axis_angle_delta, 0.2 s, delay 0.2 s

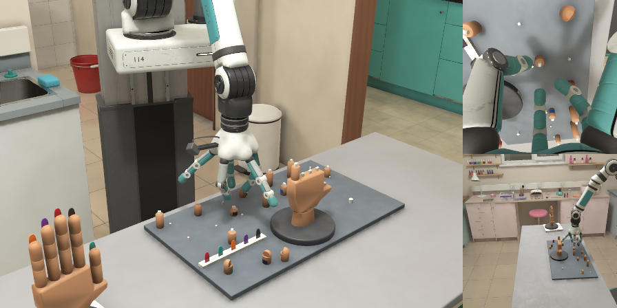R 544 85 83, 0 0 -100, -70 72 0, 42, tips 0 -29 146, 112 -37 129, 17 24 146, -17 23 147, -112 -37 130. Base. Camera 1578 -270 685, -86 29 -43, 32 95 1

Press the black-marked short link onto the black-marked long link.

position: 0.0 0.0 -3.3; rotation: 0.06 -0.03 -1.00 2.8; gripper: 2.7; thumb: 0.0 0.7 0.0; index: 0.0 0.0 0.0; middle: -0.5 -0.7 0.0; ring: 0.5 -0.8 0.0; little: 0.0 0.0 0.0
base: 0.0 0.0 0.0
